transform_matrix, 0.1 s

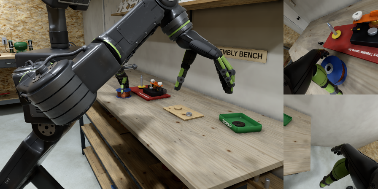R 499 -247 294, 0 0 -100, 100 0 0, 96, tips 15 -12 123, 21 106 124, 4 106 125, -13 107 122, -28 104 102. L 121 631 43, 0 0 -100, -3 -100 0, 96, tips 15 22 118, 21 -115 119, 4 -115 120, -12 -116 117, -28 -115 94. Base. Camera 428 -825 435, -13 95 -27, 99 13 -1
right matrix: 0.000 1.000 -0.001 0.499 1.000 0.000 0.000 -0.247 0.000 -0.001 -1.000 0.294; gripper: 0.096; thumb: 0.015 -0.012 0.123; index: 0.021 0.106 0.124; middle: 0.004 0.106 0.125; ring: -0.013 0.107 0.122; little: -0.028 0.104 0.102
left matrix: 1.000 -0.027 0.000 0.121 -0.027 -1.000 -0.004 0.631 0.001 0.004 -1.000 0.043; gripper: 0.096; thumb: 0.015 0.022 0.118; index: 0.021 -0.115 0.119; middle: 0.004 -0.115 0.120; ring: -0.012 -0.116 0.117; little: -0.028 -0.115 0.094
base: 0.000 0.000 0.000

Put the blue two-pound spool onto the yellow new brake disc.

right matrix: 0.000 1.000 -0.002 0.499 1.000 0.000 0.000 -0.247 0.000 -0.002 -1.000 0.294
left matrix: 1.000 -0.027 0.001 0.120 -0.027 -1.000 -0.002 0.631 0.001 0.002 -1.000 0.039; thumb: 0.015 0.026 0.115; index: 0.021 -0.113 0.120; middle: 0.004 -0.114 0.121; ring: -0.012 -0.115 0.117; little: -0.028 -0.112 0.097
